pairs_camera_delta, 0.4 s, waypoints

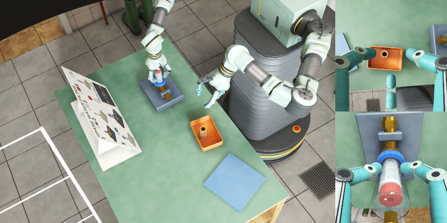R -43 -166 1844, 8 53 85, -100 0 10, 36, tips 0 -26 146, 22 13 146, -24 13 146. L 156 -50 1616, -42 66 63, -77 -63 14, 55, tips 0 36 146, 31 -18 147, -31 -18 146. Camera 1603, -9 -53 -84

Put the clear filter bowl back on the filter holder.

R: position x=-1 y=-1 z=+0 rotation rx=+0.1 ry=-0.1 rz=+0.1 grip=+1 thumb thumb_x=+0 thumb_y=-1 thumb_z=+0 index index_x=+1 index_y=+1 index_z=+0 middle middle_x=-1 middle_y=+1 middle_z=+0 | L: position x=+0 y=+0 z=+0 grip=+1 thumb thumb_x=+0 thumb_y=+0 thumb_z=+0 index index_x=+1 index_y=+0 index_z=+0 middle middle_x=+0 middle_y=+0 middle_z=+0
